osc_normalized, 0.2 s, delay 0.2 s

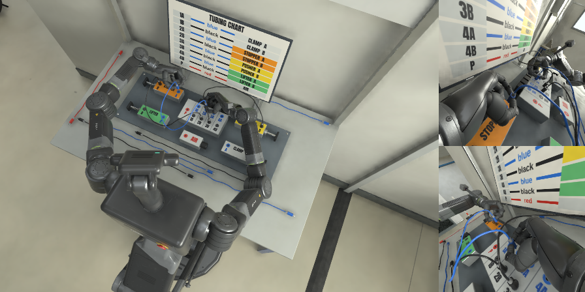R 525 81 913, -40 76 -51, 87 49 4, 1, tips 18 35 106, 18 57 108, 7 45 62, -10 43 56, -22 42 50. L 559 229 909, -54 -67 -52, -76 65 -5, 1, tips 18 -34 107, 19 -57 108, 7 -45 63, -10 -43 56, -22 -42 50. Base. Camera -37 -249 2094, 33 15 -93, 42 -91 0

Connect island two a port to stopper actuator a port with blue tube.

[0.003, -0.001, -0.064, -0.012, -0.006, 0.000, 1.00, 0.000, 0.000, 0.000, 0.000, 0.000, 0.000, 0.000, 0.000, 0.000, 0.000, 0.000, 0.000, 0.000, 0.000, 0.000, 0.002, 0.003, -0.064, 0.029, -0.002, -0.001, 1.00, 0.000, 0.000, 0.000, 0.000, 0.000, 0.000, 0.000, 0.000, 0.000, 0.000, 0.000, 0.000, 0.000, 0.000, 0.000, 0.000, 0.000, 0.000]
